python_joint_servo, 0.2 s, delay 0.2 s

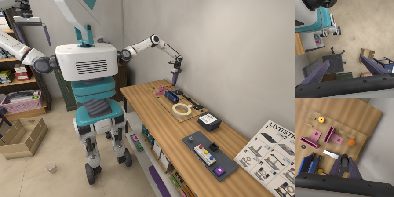R joints -44 116 -78 62 -140 -58 56, 70 -783 101, 0 0 -100, 28 -96 0, 29. L joints -11 135 45 100 -40 104 -141, 339 282 472, 0 0 -100, 0 100 0, 128. Torso joints 398. Base. Camera -867 87 720, 71 -43 -56, -48 -88 6
right.servo_j([-0.763, 2.030, -1.361, 1.075, -2.445, -1.008, 0.980])
right.gripper.move(0.029)
left.servo_j([-0.189, 2.349, 0.786, 1.738, -0.704, 1.816, -2.464])
left.gripper.move(0.128)
torso.move(0.398)
base.move(0.000, 0.000, 0.000)

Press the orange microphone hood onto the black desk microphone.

right.servo_j([-0.635, 2.163, -1.518, 1.285, -2.421, -0.999, 0.849])
right.gripper.move(0.020)
left.servo_j([-0.190, 2.349, 0.786, 1.737, -0.704, 1.815, -2.465])
